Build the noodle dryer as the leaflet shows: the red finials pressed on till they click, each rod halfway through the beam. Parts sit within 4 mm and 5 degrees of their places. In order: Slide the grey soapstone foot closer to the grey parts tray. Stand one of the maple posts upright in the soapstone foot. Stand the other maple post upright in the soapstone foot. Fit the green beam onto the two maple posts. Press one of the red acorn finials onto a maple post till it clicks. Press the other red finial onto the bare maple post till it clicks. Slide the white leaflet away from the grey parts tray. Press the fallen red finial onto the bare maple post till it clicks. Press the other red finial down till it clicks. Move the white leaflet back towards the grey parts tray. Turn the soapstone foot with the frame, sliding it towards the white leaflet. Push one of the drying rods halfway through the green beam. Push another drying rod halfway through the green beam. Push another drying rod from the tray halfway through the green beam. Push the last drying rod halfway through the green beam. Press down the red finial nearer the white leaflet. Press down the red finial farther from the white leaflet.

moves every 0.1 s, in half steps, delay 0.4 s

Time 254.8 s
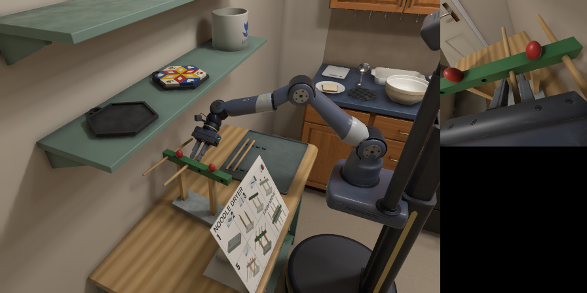C536 R468692498455559433417500556022e574630522

R557488582498496501500
R560498585500496500500
R560506583500496500500
R560514585500494500500
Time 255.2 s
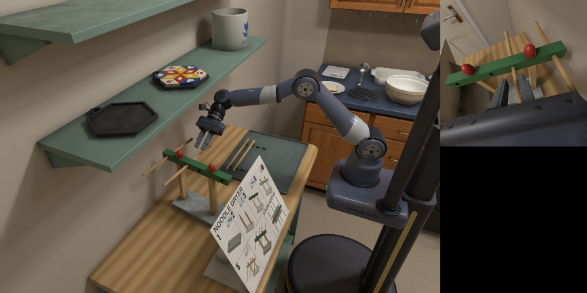C536 R475684508455559433417500555022e580625527

R558522584
R557528582500496500500
R558534579500496500500
R555540579500496500500
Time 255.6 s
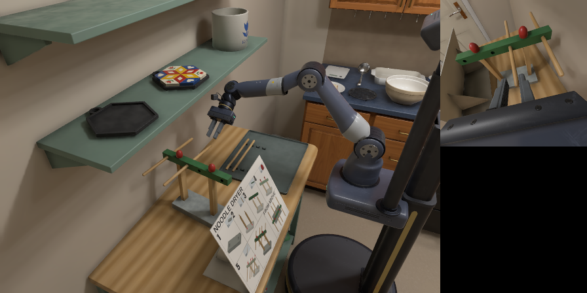C536 R486684525457559432415500553022e585622534

R553546575500496500500
R552552574502496499500
R551556572502496499500
R550558570500496500500
